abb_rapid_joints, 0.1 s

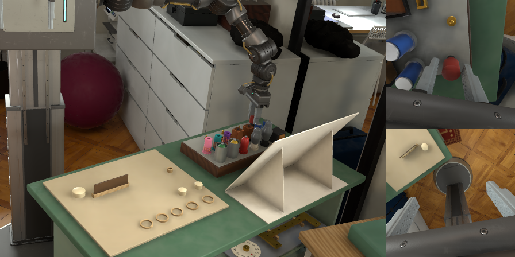R joints 130 11 -86 112 -84 41 -165, 383 -53 509, 0 0 -100, 0 -100 0, 110. L joints 52 94 -104 68 -40 20 162, 175 794 81, 0 0 -100, -100 2 0, 37. Torso joints 891. Base. Camera 1734 -133 925, -82 36 -46, 34 93 12
T_ROB_R: MoveAbsJ [130.5,10.7,-85.9,112.0,-84.1,41.1,-165.0], vmax, fine, tool0;
T_ROB_R: g_MoveTo 110.0;
T_ROB_L: MoveAbsJ [51.7,94.2,-104.3,68.1,-40.4,19.9,161.6], vmax, fine, tool0;
T_ROB_L: g_MoveTo 37.0;
Set_torso [890.9];
Set_base [0.0,0.0,0.0];

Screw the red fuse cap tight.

T_ROB_L: g_MoveTo 0.0;
Set_base [0.0,0.1,0.0];
